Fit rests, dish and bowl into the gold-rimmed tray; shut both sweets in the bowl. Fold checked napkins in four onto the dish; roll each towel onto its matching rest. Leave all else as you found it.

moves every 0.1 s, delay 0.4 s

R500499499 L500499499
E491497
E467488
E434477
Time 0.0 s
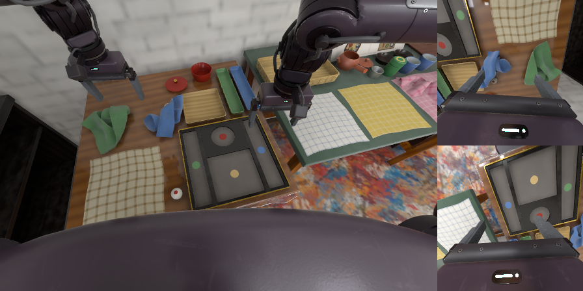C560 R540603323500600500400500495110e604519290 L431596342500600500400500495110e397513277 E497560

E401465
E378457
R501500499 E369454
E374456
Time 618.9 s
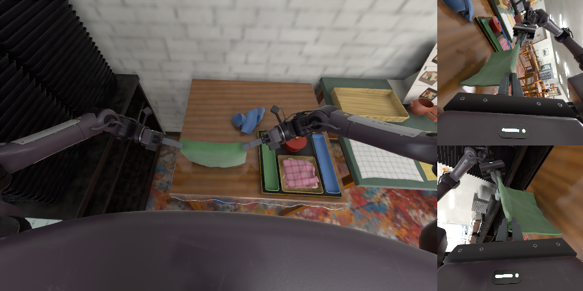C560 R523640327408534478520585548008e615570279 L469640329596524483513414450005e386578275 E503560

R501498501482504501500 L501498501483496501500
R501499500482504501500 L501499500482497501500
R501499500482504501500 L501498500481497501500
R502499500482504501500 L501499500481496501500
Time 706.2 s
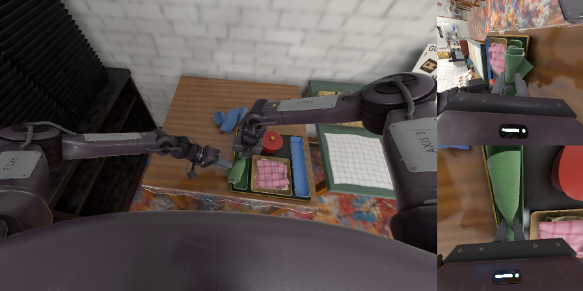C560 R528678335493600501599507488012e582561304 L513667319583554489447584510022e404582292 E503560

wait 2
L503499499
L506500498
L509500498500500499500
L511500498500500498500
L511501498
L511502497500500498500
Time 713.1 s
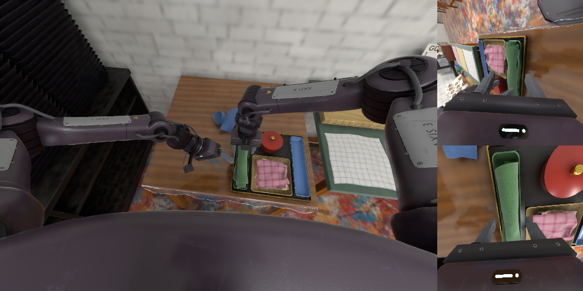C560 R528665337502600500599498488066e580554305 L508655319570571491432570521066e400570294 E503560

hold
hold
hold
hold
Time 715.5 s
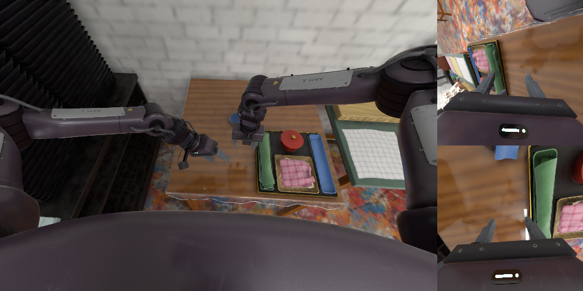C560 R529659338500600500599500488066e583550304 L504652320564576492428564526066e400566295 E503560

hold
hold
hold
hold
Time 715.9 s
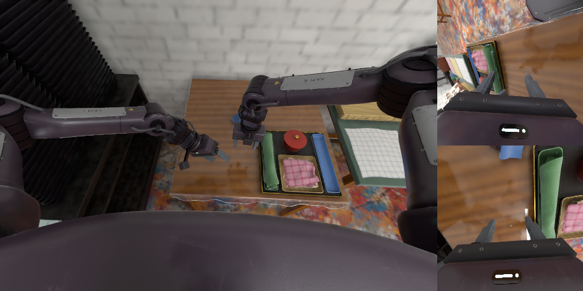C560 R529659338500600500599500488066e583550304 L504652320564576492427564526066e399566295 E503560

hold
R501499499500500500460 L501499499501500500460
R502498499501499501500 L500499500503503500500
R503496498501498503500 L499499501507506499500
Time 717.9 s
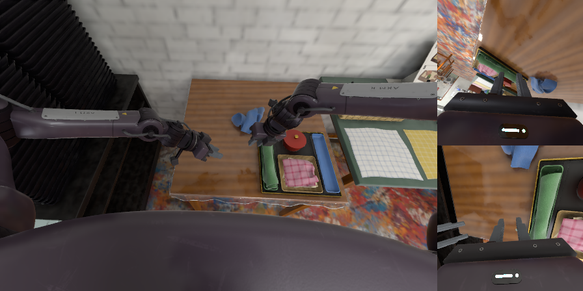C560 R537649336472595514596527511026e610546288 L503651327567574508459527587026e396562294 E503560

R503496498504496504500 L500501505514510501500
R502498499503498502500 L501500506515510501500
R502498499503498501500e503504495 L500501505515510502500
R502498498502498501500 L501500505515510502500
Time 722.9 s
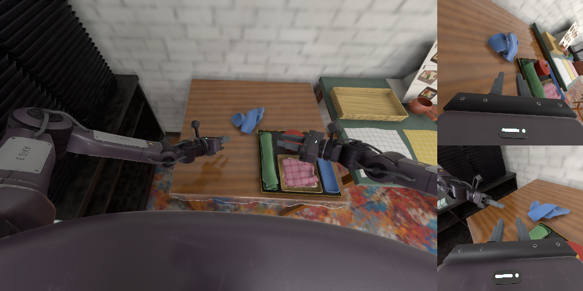C560 R557635332421538549557513581026e632556244 L510662352566548558574448458026e408577299 E503560

R501498499506499501500 L503504505515505509500e508511498
R501498499505499501500 L502504505515505510500e508512497
R501498499505499501500 L502504504514504509500
R500498498504500501500 L502503504511503507500
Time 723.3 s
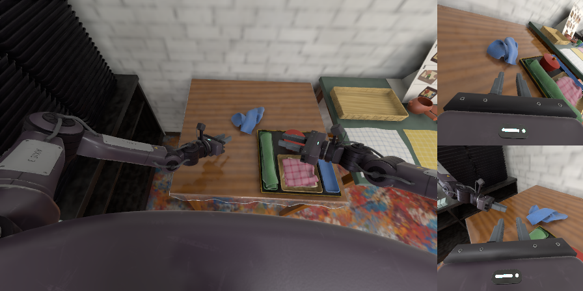C560 R558635332420532551555507583026e632556244 L511664354564543563576470443026e412581299 E503560

R500499499503500501500 L501503502507502505500e505506499
L500500501504501503500
hold
hold
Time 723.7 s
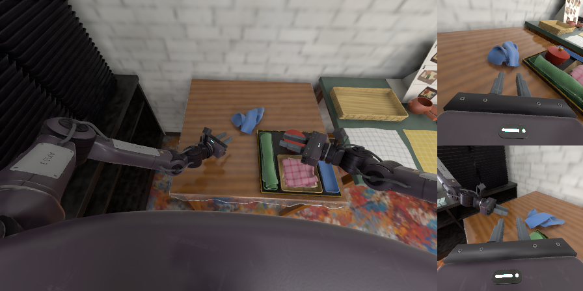C560 R558635332419527552554502584026e632557245 L513666356563538567574494433026e416585299 E503560

hold
hold
L501500500497498498506
L503500501494495495500
L505501502491492493500
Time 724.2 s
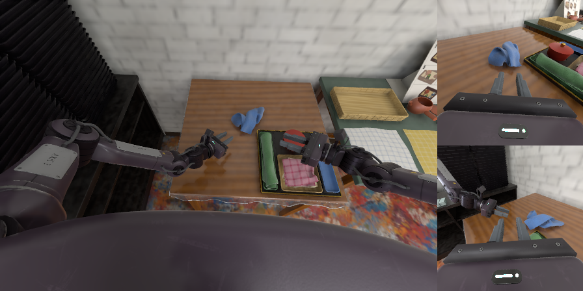C560 R559634332419525552554500584026e632558245 L513666357563538568574501432026e417587298 E503560

L506502503489490492500
L507501504489489492500
L507502504489488491500
L507501504489488491500
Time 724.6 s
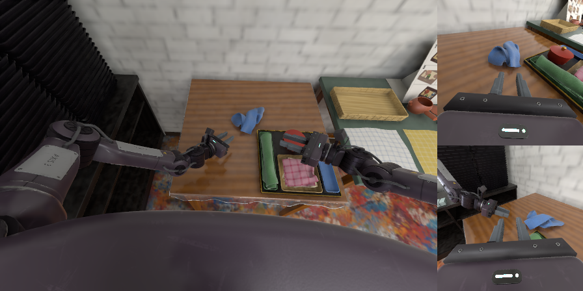C560 R559634332419525552554500584026e632558245 L514667358561539569577493436029e417588298 E503560

L507502504489488491500
L507501504490488490500
L506502503491488490500
L505502503491488490500
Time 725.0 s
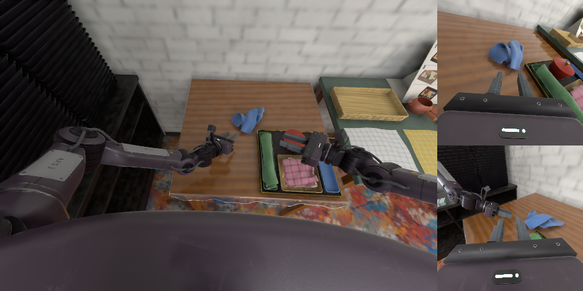C560 R559634332419525552554501584026e632558245 L518668360554543572584472453032e420591297 E503560

L505503502491488489500
L504503502491488489500
L504503502491488489500
L504503502492489489500
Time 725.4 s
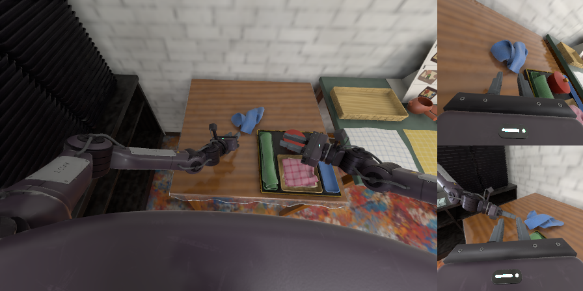C560 R558634332419525552554501584026e632558245 L521669362548547574585454475032e423596295 E503560

L504503502492489489500
L504502502492488489500
L504503502493488488500
L504504501493488488500
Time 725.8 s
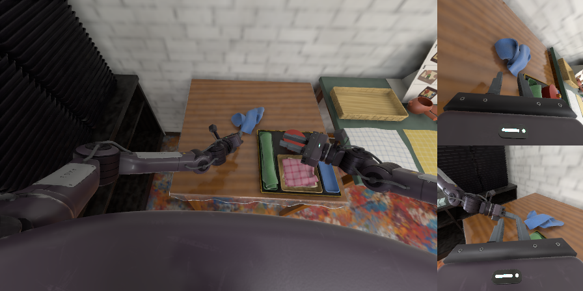C560 R558634332419525552554500584026e632558245 L523671363542550576578438497032e426600292 E503560

L504503502493488489500
L504502502493487489500
L504503502494487488500
L505503503494487488500
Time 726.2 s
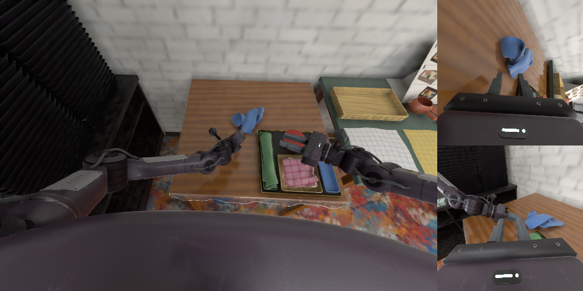C560 R558634332419525552554500584026e631558245 L525673364538552577565426518032e430605289 E503560

L505504503494487488500
L505506505495488488500
L506507507496488488500
L505506506497490491500
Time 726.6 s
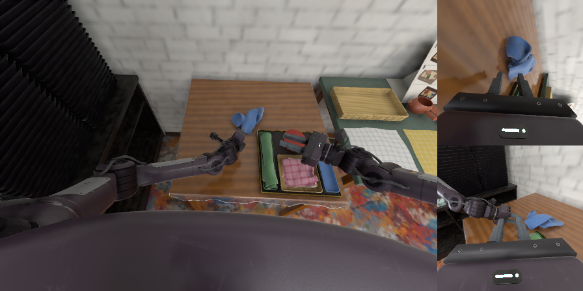C560 R558634332419525552554500584026e631558245 L527675366532554578546419537032e436609285 E503560

L503504504498493494500
L501501502
L500499500500499499500
hold
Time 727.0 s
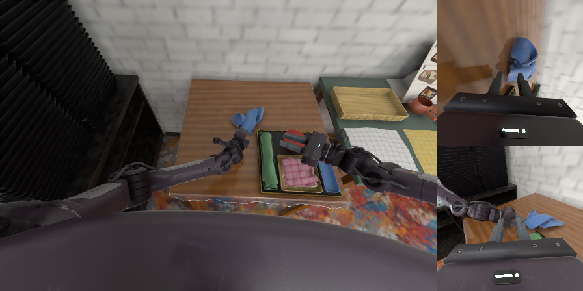C560 R558634332419525552554501584026e631558245 L530678369527554579522416550032e444613281 E503560

hold
hold
L500499501
L501499504
L501499506
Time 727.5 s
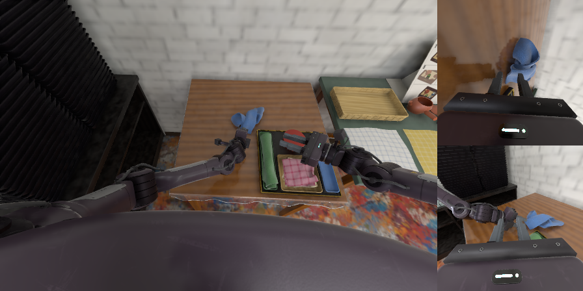C560 R558634332419525552554500584026e631558245 L531678370525554580517416552032e448613281 E503560

L502499508
L502499509
L502499508
L501499506
L501499504
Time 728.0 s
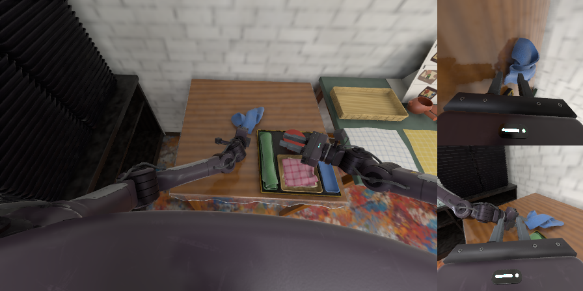C560 R558634332419525552554500584026e631558245 L531679371525554580517416552032e450613281 E503560

L500499502
hold
hold
L499498498500500500495
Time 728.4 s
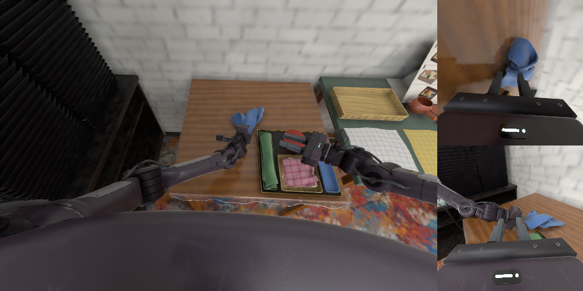C560 R558634332419525552554501584026e631558245 L533679375525554580517416552032e453611282 E503560

L498498497
hold
hold
hold
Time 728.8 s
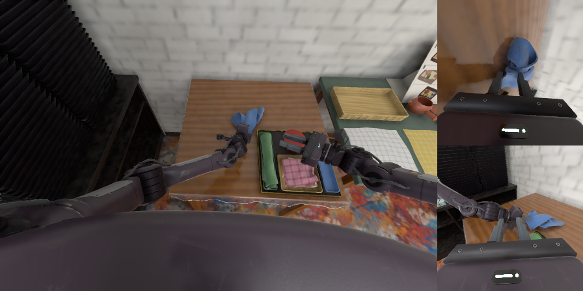C560 R558634332419525552554501584026e631558245 L533679376525554580517416552032e454611283 E503560

L499499499500500500495
hold
L499499499500500500495
hold
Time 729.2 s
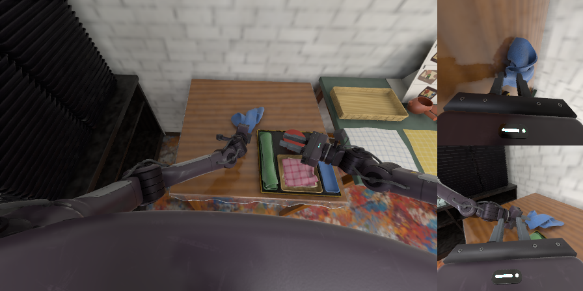C560 R558634332419525552554500584026e631558245 L533679376525555580517416552027e453611283 E503560

L499499499500500499495
hold
L499499499500500500496
hold
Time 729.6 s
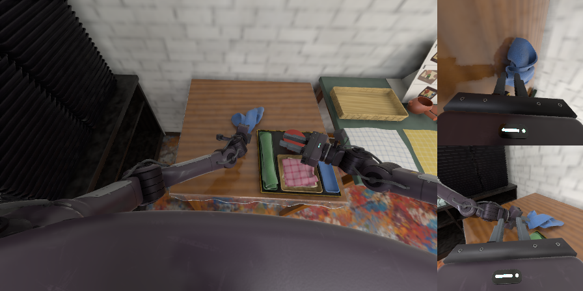C560 R558634332419525552554500584026e631558245 L533679375525555580517416552017e453611283 E503560

L499499499500500500497
L499499499
hold
hold
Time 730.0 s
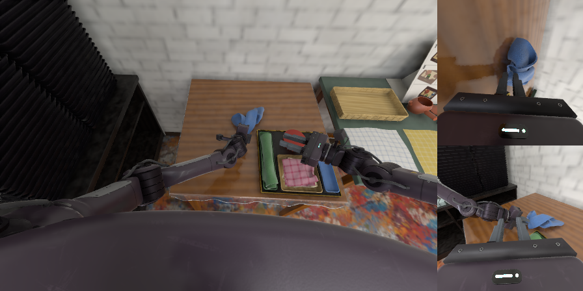C560 R558634332419525552554500584026e631558245 L533679375525555580517416552011e453611283 E503560

R496497499501499500500 L497492498502501500500
R493495500 L494484497503502499500
R489493501501498501500 L490477495503502499500
R486492501501497503500 L488473494503502498500e471498504
R485492501502497503500 L486472493504503498500e469497503
R487493501502498502500 L485472493505504498500
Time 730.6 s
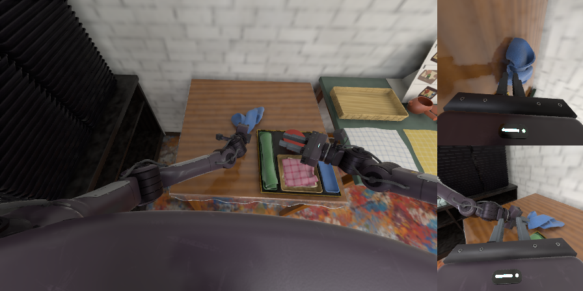C560 R557634332418525552554500584026e631558245 L532677375526553580517415551010e452611283 E503560

R489493501501499502500 L485472491505504498500
R491494500501499502500 L484473491505504498500
R492494500501499502500 L484474491506504497500
R492495501501499502500 L484474491506504497500
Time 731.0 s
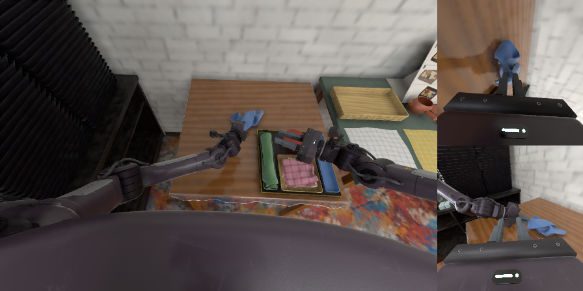C560 R552631333416521549550500586026e631558248 L527665373531549582517413546010e439611283 E503560

R492495501501498502500 L484474491506504498500
R491494501501498502500 L484473491506503498500
R484490502502498503500 L484473491505503497500
R477487503503497505500 L484473490505504497500
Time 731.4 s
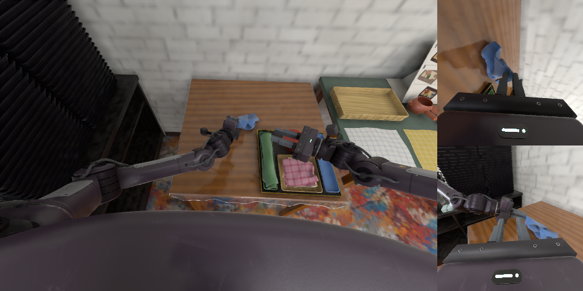C560 R549628334414518548549500587026e631559250 L520653369537541583516409537010e425609282 E503560

R474486504503496505500 L485473490505504497500
R474487504502496504500 L487473489505504497500
R480490503502496503500 L487473488505504497500
R486493502501497502500 L487473487505505497500e478484495
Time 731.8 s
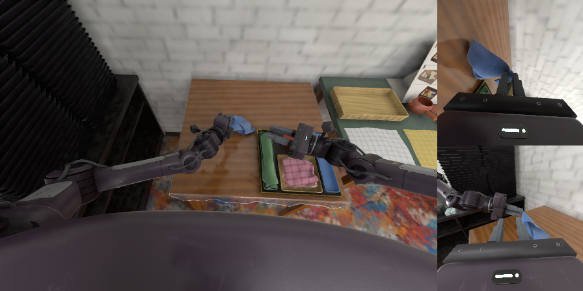C560 R543625335412513546546500589026e630560253 L513642365543533584515406529010e414605280 E503560

R488494501501498502500 L488473487505505497500
R488494501501498502500 L488472488504504497500
R488494501501498502500 L488473488504504497500
R488494501501498502500 L488473488505504497500
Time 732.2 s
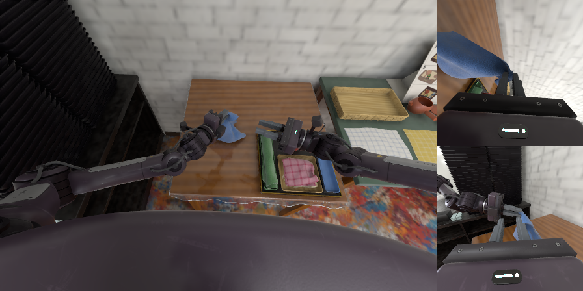C560 R533620337409506540540500592026e627563259 L507629359551524583512403521010e401598276 E503560

R488495501501499502500 L487473488505504496500
R488495501501499502500 L488474488505504496500
R490495500 L491479490504503498500
R494496500501499501500 L494485493503502498500
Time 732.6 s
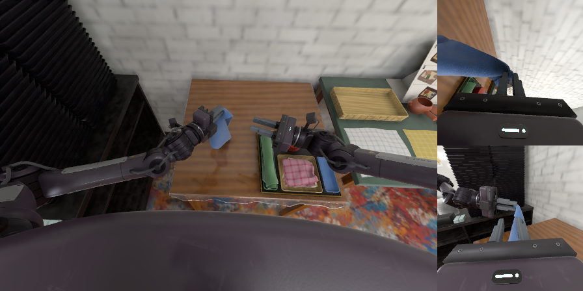C560 R529618338407503538538500593026e626564262 L503619355556518581510402515010e394593273 E503560

R497498500 L497492496
hold
hold
R500499499
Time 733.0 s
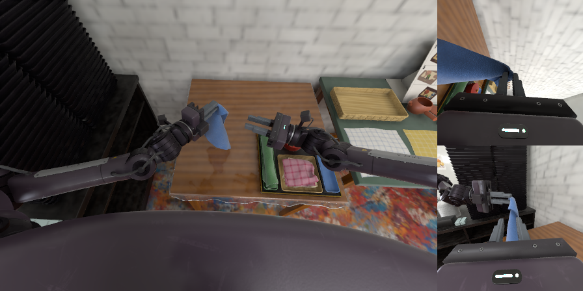C560 R525617339407500536536500593026e625565265 L499609351560510579506401508010e387587269 E503560

hold
hold
hold
hold
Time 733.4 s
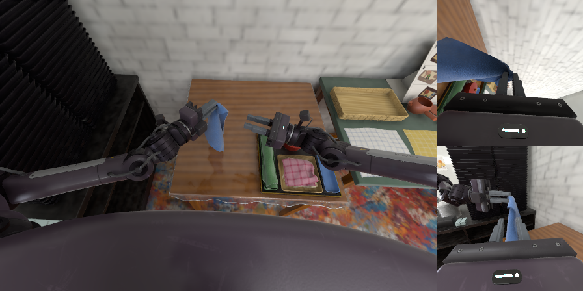C560 R524617339407499536536500593026e624566265 L498608350561509579505400507010e386586268 E503560

hold
hold
hold
hold
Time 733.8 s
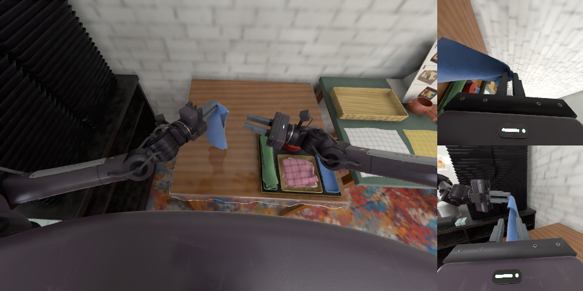C560 R524617339407499536536500593026e624566265 L498608350561509579505400507010e386586268 E503560

hold
hold
hold
hold
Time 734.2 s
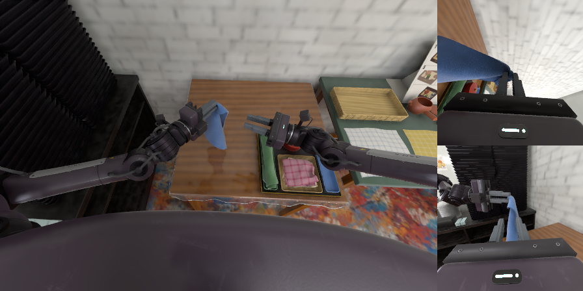C560 R524617339407499536536500593026e624566265 L498608350561509579505400507010e386586268 E503560

hold
hold
hold
hold
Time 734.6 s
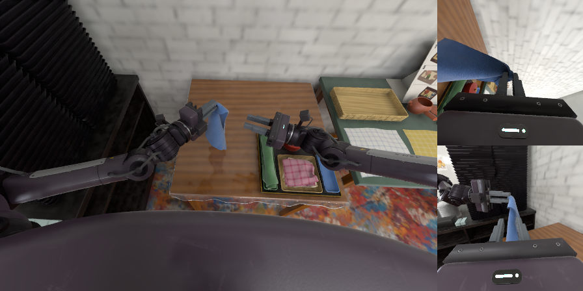C560 R524617339407499536536500593026e624566265 L498608350561509579505400507010e386586268 E503560

hold
hold
hold
hold
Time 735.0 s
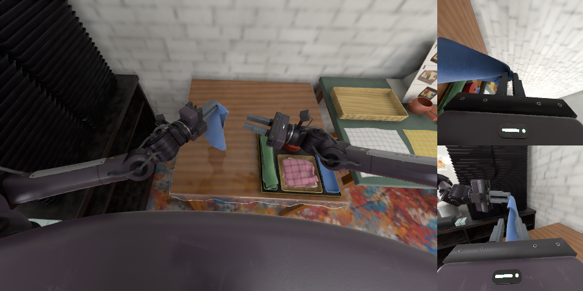C560 R524617339407499536536500593026e624566265 L498608350561509579505400507010e386586268 E503560

hold
hold
hold
hold
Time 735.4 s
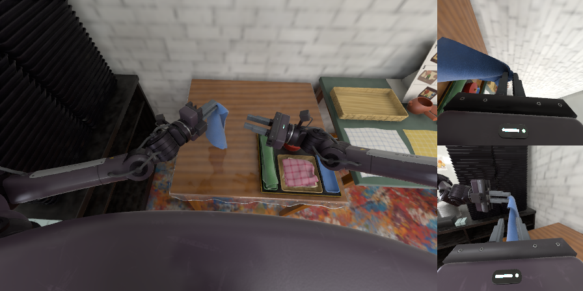C560 R524617339407499536536500593026e624566265 L498608350561509579505400507010e386586268 E503560

hold
hold
hold
hold
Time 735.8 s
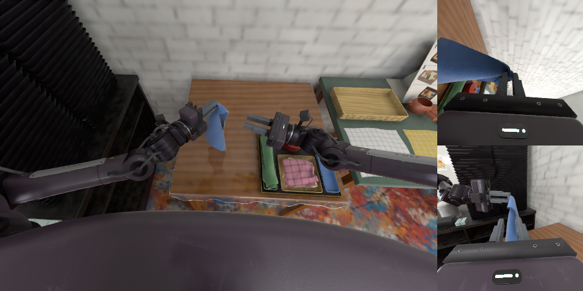C560 R524617339407499536536500593026e624566265 L498608350561509579505400507010e386586268 E503560

hold
hold
hold
hold
